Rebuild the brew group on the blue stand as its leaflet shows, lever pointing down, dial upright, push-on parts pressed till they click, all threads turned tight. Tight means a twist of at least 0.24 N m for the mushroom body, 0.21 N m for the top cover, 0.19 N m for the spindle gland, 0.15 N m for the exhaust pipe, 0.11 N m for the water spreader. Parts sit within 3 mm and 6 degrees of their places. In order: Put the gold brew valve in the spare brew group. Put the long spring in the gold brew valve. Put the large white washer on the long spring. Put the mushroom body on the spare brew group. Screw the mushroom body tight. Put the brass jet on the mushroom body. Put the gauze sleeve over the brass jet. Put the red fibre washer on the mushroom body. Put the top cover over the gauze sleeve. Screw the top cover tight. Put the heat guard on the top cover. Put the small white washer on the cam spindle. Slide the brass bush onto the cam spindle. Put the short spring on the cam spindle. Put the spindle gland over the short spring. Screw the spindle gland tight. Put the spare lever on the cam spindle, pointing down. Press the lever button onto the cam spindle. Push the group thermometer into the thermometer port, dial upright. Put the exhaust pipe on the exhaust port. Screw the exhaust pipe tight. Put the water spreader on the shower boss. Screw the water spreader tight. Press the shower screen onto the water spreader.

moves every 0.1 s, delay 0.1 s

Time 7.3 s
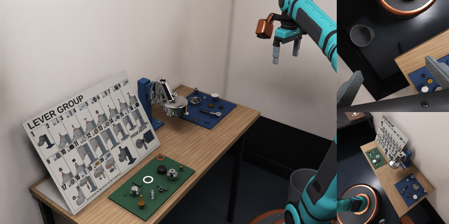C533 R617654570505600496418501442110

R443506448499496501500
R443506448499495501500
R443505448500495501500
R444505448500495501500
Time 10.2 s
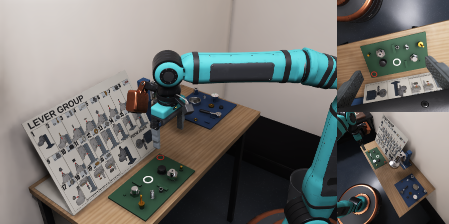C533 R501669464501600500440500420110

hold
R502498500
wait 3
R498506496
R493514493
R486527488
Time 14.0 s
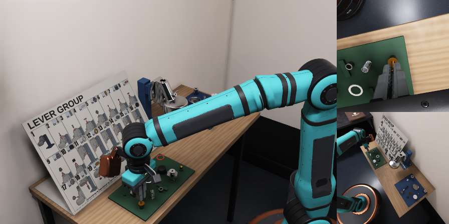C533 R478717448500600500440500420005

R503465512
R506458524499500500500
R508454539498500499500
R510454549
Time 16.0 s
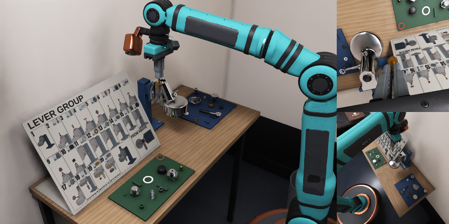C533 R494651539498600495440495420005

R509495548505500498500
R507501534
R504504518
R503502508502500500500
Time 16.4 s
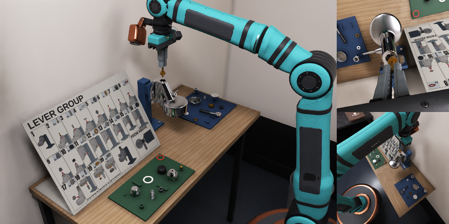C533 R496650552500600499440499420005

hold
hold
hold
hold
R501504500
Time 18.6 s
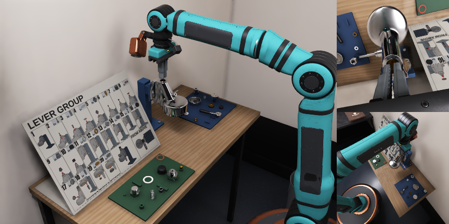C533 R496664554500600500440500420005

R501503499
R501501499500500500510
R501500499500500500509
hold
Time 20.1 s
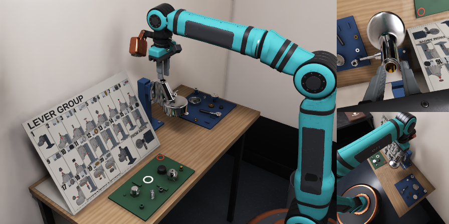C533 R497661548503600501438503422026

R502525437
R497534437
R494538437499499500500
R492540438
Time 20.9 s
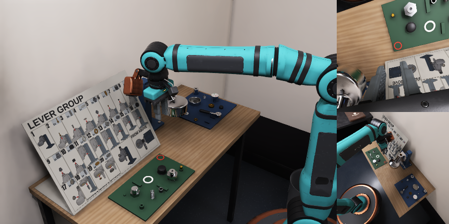C533 R494684506506600503437506422026

R491540438498499503500
R491541438498499503500
R491541438498498503500
R492540438498498503500
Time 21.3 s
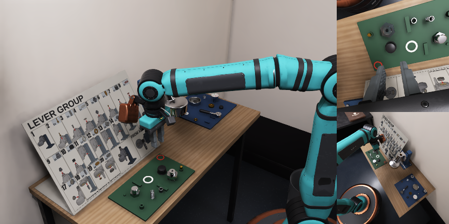C533 R491697487504600502438504422026

R492538442
R493535447498499503500
R494527458
R496519470
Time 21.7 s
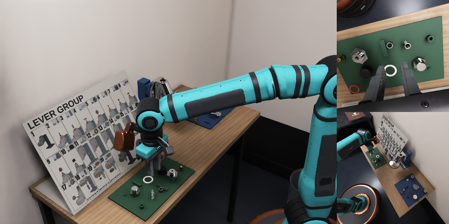C533 R488712465501600501440501420026

R498510483
hold
hold
hold
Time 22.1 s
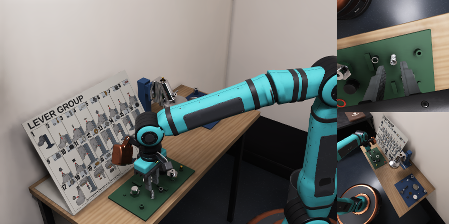C533 R487716459500600500440500420026

R501505500
R501511500
R501515500
R501514500
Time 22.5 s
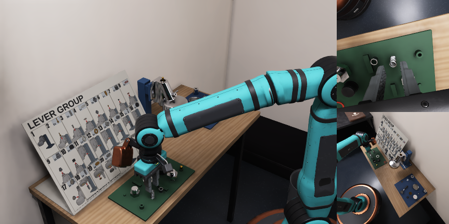C533 R487719459500600500440500420026

R501512499
R501510499
hold
R501502500
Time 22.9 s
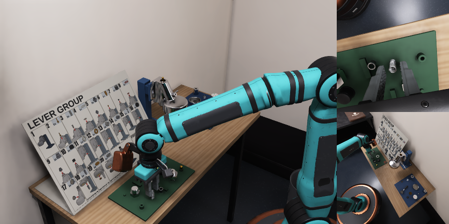C533 R487723459500600500440500420026

hold
R501499500500500501474
hold
hold
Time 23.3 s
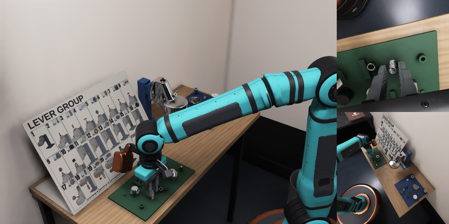C533 R487724459500600500440500420013

hold
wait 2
R501489500
R501478502
R502465511
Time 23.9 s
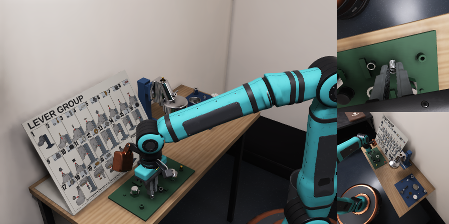C533 R487722459500600500440500420013

R504457523500500499500
R505452538
R506451550
R506452557
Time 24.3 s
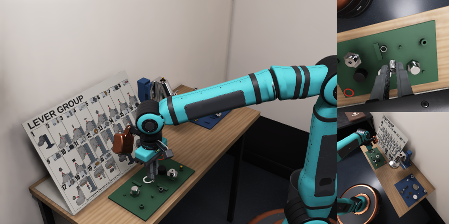C533 R488706470500600499440500420013

R507453560500500500500
R507453560
R507453561
R506453562500501500500
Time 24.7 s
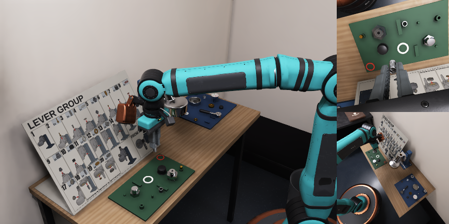C533 R490690491500600498440499420013

R506454562
R507455562
R507455562501501501500
R507455562
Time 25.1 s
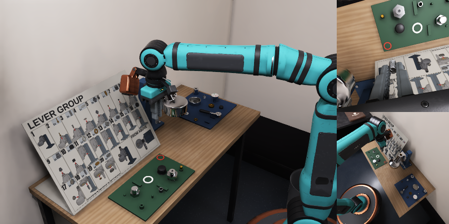C533 R491675512500600498439498421013

R508455562500500502500
R508456563
R508458564
R508463563502499500500
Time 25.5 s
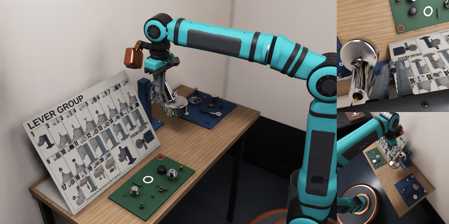C533 R494660534498600497439496421013

R507470560502498499500
R507482549502498498500
R505494536502499498500
R504507520
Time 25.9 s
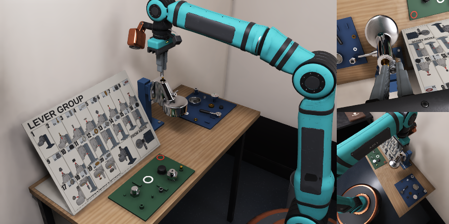C533 R496653551499600499440499420013

R503513509
R502513502
R502510500
hold
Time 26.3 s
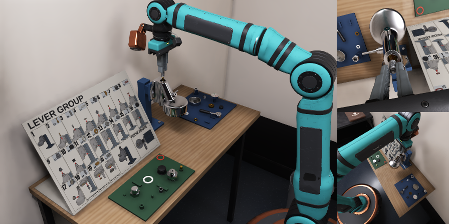C533 R496657554500600500440500420013

hold
hold
R501499500
hold
hold
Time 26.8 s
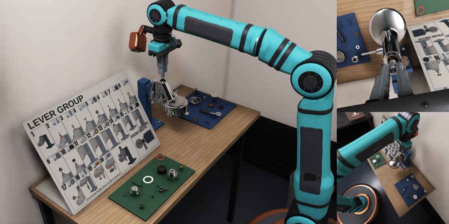C533 R496658554500600500440500420013

R502505500
R502511500
R502517500
R501518500
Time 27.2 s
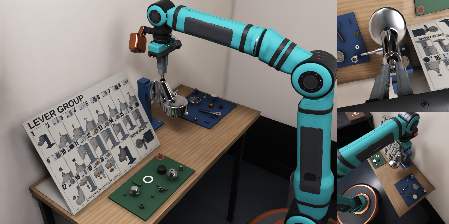C533 R496660554500600500440500420013

R501515500
R501512500
R502506500
R502502500500500500510
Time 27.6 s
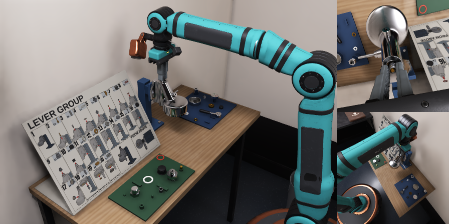C533 R496665554500600500440500420013

R502500500500500500509
hold
hold
hold
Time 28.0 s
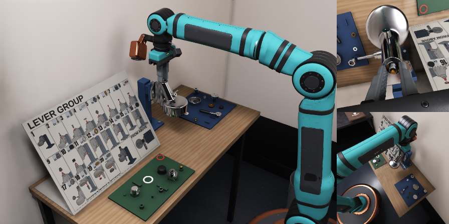C533 R496666554500600500440500420022

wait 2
R501489499500500500528
R502480497
R507479486501501498500
R512486473502502497500
R512504457502501496500
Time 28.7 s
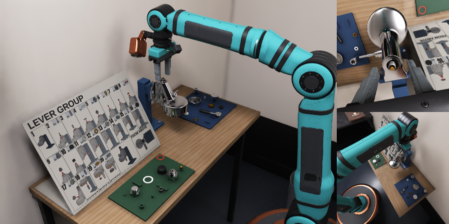C533 R497661552501600500440501420050

R509521446501500496500
R500537442498498497500
R492545443496496499500
R486549445494493500500
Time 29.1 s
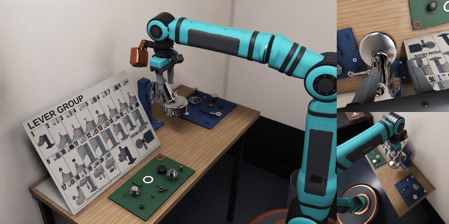C533 R499669534505600501440504420050

R484551446494491501500
R484551446495489502500
R484551446497487503500
R485551446499485503500
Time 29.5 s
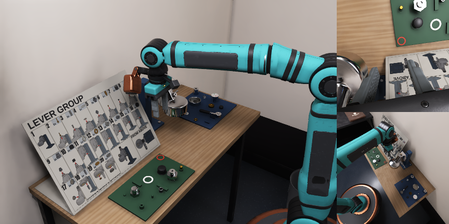C533 R493687516505600496450499414050

R486551446500483503500
R485551447501482503500
R485551448501482503500
R486548451501483503500
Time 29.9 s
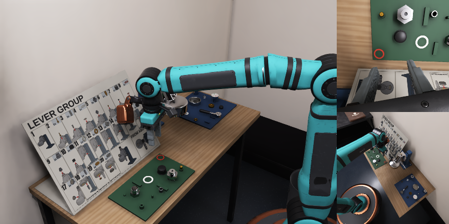C533 R488703500503600497465499406050

R487543456501484503500
R490533466501487503500
R493524475501491502500
R496512486500495502500
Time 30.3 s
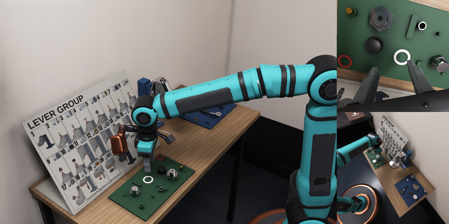C533 R483720483501600500485500401050

hold
hold
R501499500
R501499500500500500500
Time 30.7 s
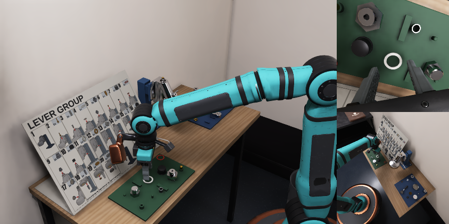C533 R482722481500600500488500401050

hold
R501502499
R501508499
R501513499
R501515500
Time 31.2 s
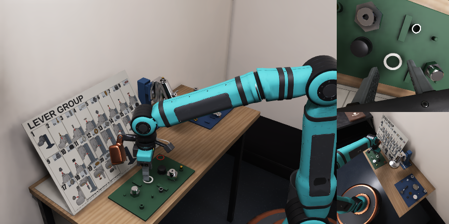C533 R482724481500600500488500401050

R501514500
R501511500
R502508500
hold
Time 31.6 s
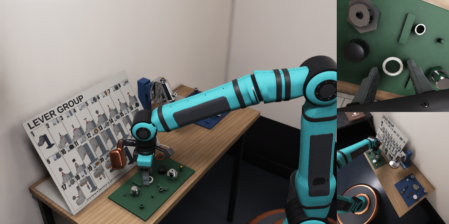C533 R482729481500600500488500401050

hold
hold
R501499499500500500460
R501499499500500500460
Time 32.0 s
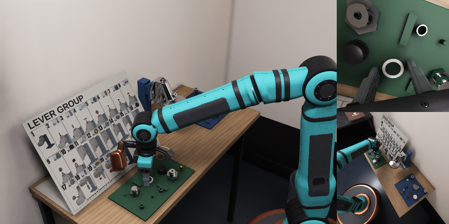C533 R482730481500600500488500401050

R501499499500500500460
R501499500500500500490
R501499500500500500490
R501499500500500500490
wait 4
R501488501
R501477504
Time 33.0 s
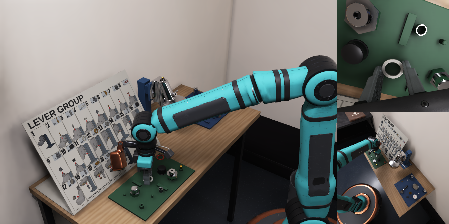C533 R482730481500600500488500401035

R503462514499503500500
R504453525499505498500
R505447537498508498500
R506445544498509497500
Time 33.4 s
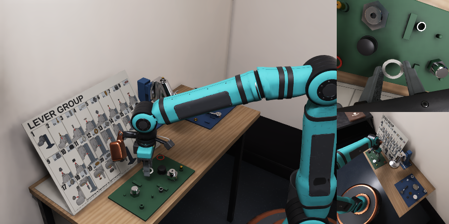C533 R483719485500600499485499401035

R507444549499509497500
R507444551499509497500
R507445551499510497500
R507446552499510497500
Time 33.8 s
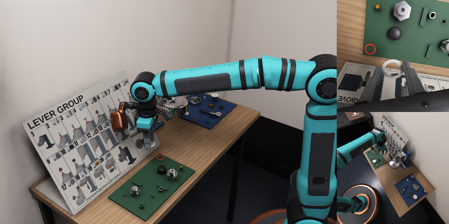C533 R484701501503600496475497403035

R508446552498510497500
R509446552498510496500
R509446552498510496500
R510446551499510497500
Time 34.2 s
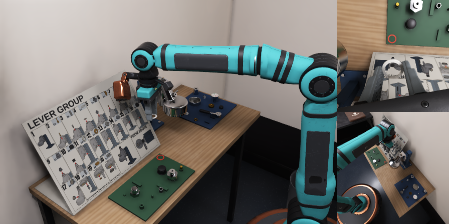C533 R487680521506600493462496408035

R511447552500510498500
R513450553501511500500
R516459555504512503500
R520470553507512505500
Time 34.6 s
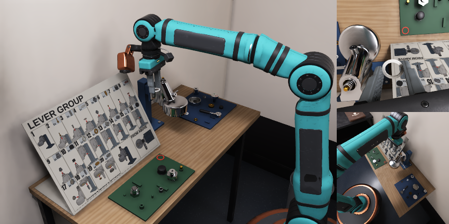C533 R490663539507599491450496413035

R519487543508510505500
R514502530507507504500
R508514516
R504519507
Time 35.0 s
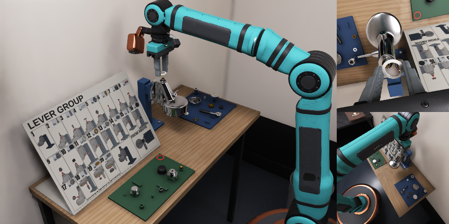C533 R495658552501600497441499419035

R502519502
R502517500501500501500
R501514500
R501509500
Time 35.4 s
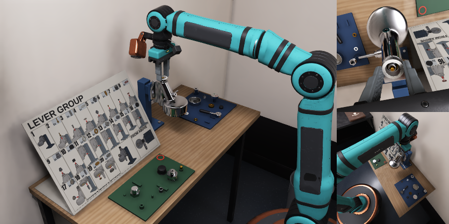C533 R496665554500600500441500420035

R501505500
hold
hold
R502501500
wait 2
R502500499
R501500500
hold
R501501500
hold
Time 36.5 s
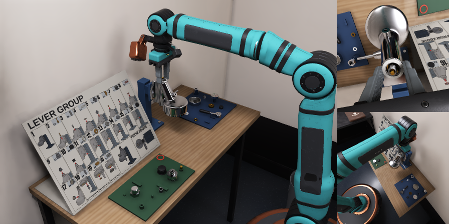C533 R496667554500600500441500420035

hold
R502501500
hold
hold
R502500499
hold
R501500498
R500500499
hold
R500500500
R501500501
hold
R502501501
R502501500
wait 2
R502501499
R503501499
R503500498
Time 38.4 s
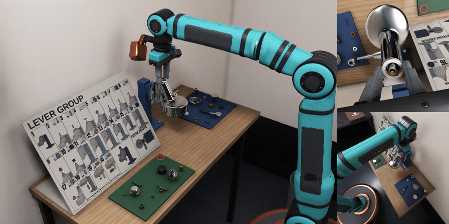C533 R496667554500600500441500420035

R502500498
R501500498
R500500498
R499500499
R499500500
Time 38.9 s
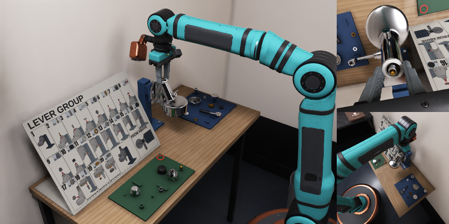C533 R496667554500600500440500420035

R500500501
R501500502
R502500501
R503501500
hold
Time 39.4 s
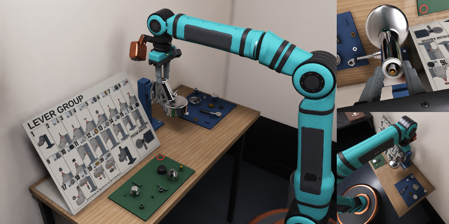C533 R496667554500600500441500420035

R502501499
hold
R501502499
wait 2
R502501498
hold
R502500497
R500500497
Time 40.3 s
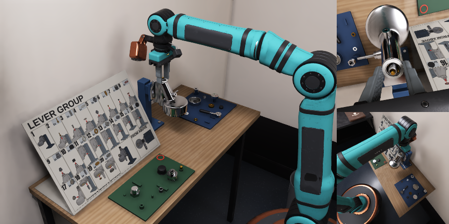C533 R496667554500600500441500420035

R499500498
R499500499
R499500501
R500500502
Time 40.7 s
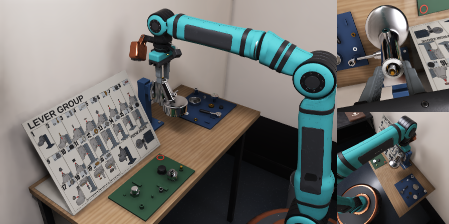C533 R496667554500600500440500420035

R501500502
R503500501
R504500500
R504501498
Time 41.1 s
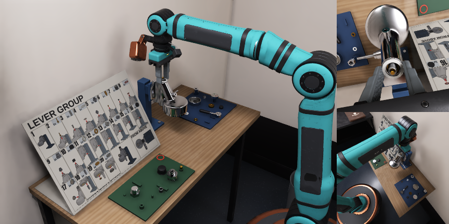C533 R496667554500600500441500420035

R502501498
R500501499
hold
hold
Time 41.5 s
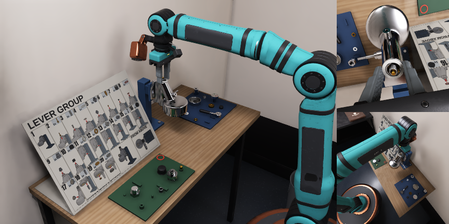C533 R496667554500600500440500420035

R500497500
R500494499
R501493499
R502494499
hold
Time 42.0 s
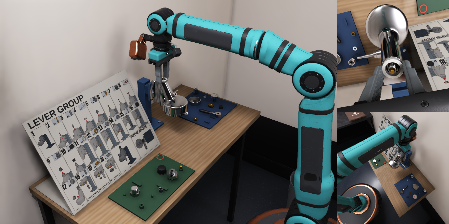C533 R496666554500600500441500420035

hold
hold
R502501500
R502503500
R502504500
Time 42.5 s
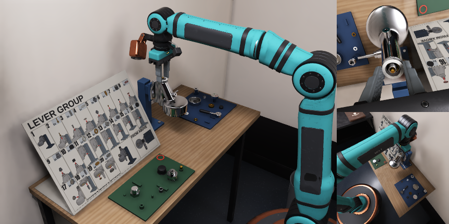C533 R496666554500600500441500420035

R501504500
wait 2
R501501499
hold
R501500499
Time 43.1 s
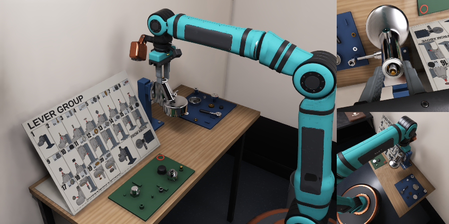C533 R496667554500600500441500420035

hold
hold
R502500500
R502501500
hold
R501501499
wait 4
R501500499
R500500499
hold
R500500500
R502500501
hold
R503500501
